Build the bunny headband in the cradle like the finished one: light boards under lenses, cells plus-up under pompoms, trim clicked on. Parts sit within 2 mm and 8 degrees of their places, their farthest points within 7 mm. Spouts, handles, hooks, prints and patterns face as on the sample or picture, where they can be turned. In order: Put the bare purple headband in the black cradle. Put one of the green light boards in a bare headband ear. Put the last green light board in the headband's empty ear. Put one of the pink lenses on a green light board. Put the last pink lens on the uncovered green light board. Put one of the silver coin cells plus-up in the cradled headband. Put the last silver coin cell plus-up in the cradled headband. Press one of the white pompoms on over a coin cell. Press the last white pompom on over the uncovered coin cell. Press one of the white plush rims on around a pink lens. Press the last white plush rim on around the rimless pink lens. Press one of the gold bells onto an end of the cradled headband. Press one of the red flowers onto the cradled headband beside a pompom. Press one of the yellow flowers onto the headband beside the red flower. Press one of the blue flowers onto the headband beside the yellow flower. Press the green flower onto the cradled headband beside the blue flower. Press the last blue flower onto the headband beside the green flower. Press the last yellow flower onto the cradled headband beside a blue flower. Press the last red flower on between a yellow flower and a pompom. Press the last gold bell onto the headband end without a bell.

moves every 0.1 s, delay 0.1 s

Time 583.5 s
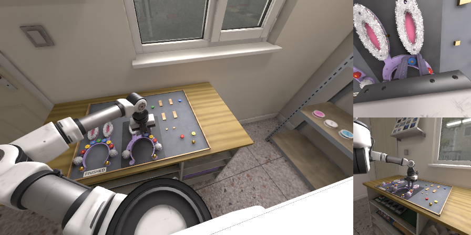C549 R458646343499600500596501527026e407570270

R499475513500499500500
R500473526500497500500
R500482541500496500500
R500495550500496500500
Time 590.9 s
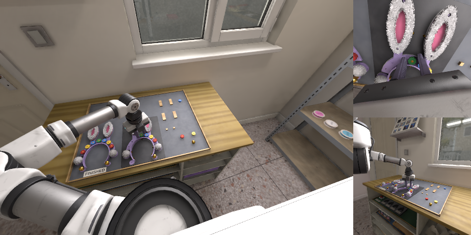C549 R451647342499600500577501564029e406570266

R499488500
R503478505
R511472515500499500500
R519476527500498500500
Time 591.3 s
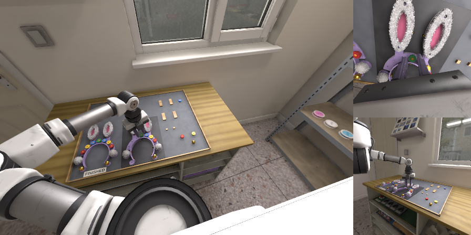C549 R451642343499600500577500564025e406567266

R527488537500497499500
R530498542499496500500
R532501544500496500500
R532501544500496500500
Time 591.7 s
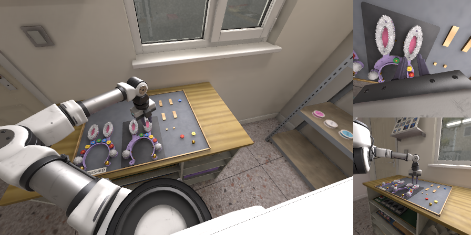C549 R461635357500600500574500567025e412565282

R532501543500496500500
R532502543500496500500
R531502544501496500500
R531501544501496500500
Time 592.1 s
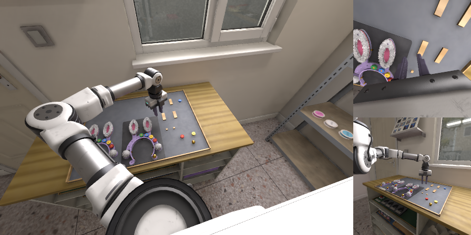C549 R475636375500600499570501571025e423567301

R531500543501496500500
R531501543501496500500
R531502544501496500500
R531504544500496500500
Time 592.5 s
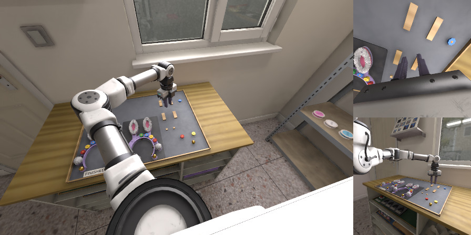C549 R488635393500600500566500575025e439569317

R531506543500497501500
R527509538501497501500
R520510530
R511508519501498500500
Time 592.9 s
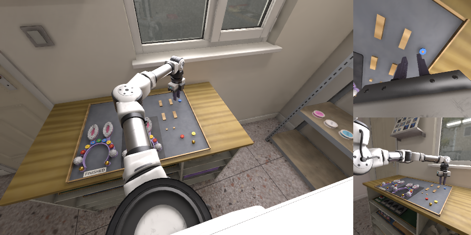C549 R501637410500600500562500579025e460574330

R505504509
hold
R499500500
hold
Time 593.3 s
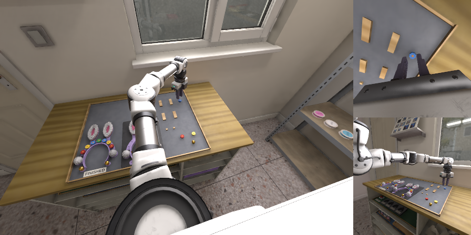C549 R505639415500600501560500580025e468576332

R499505500500500500503
R500515500
R501521500501500500500
R501519500
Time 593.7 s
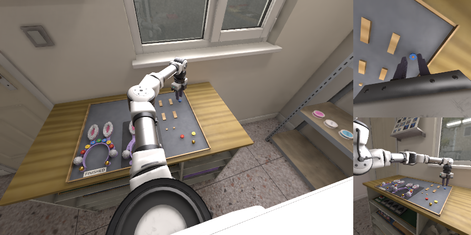C549 R504642415500600501560500580028e468577332

R500512499
R500505500
R500501500
R500500500
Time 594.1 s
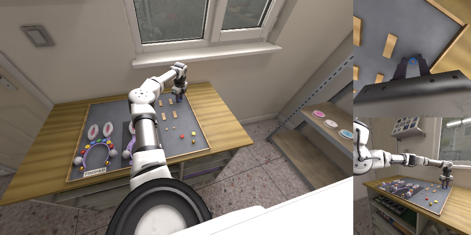C549 R504647415500600502560499580028e467580332

hold
R500500500500500500472
hold
hold
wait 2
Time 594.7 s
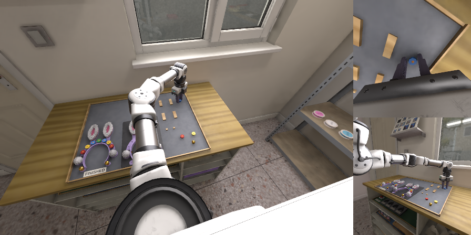C549 R505647415500600502560499580020e467580332

hold
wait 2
R500495500
R500487500
R497476497
